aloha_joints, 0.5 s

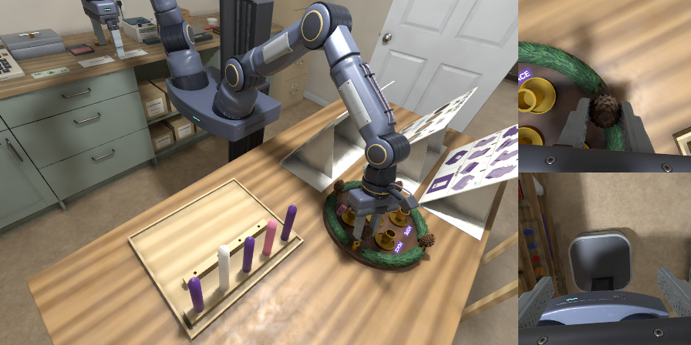R joints -39 16 -3 93 -15 83 40, 373 -58 336, 0 0 -100, 0 -100 0, 110. L joints 84 33 8 69 -4 44 -20, 186 780 103, 15 23 -96, 85 -52 0, 31. Torso joints 583. Base. Camera 667 812 643, -55 -46 -69, -70 71 9
[1.468, 0.568, 0.147, 1.211, -0.064, 0.762, -0.344, 0.28, -0.680, 0.283, -0.052, 1.631, -0.268, 1.444, 0.692, 1.00, 0.583, 0.000, 0.000, 0.000]

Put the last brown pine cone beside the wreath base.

[1.465, 0.582, 0.144, 1.221, -0.065, 0.738, -0.343, 0.00, -0.681, 0.283, -0.052, 1.631, -0.268, 1.445, 0.692, 1.00, 0.583, 0.000, 0.000, 0.000]
